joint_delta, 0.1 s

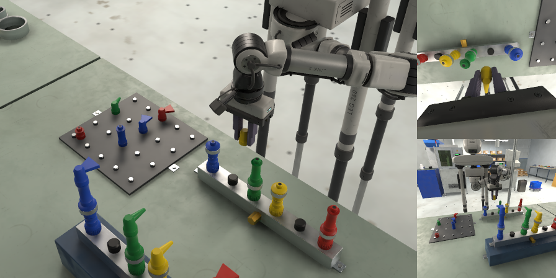R joints -84 106 66 122 63 101 128, 581 115 187, -1 1 -100, 13 -99 -1, 24. Torso joints 593. Base. Camera 1262 645 966, -54 -51 -67, -69 73 0

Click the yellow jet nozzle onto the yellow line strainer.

R459504508444511516575477 T502 B500500500
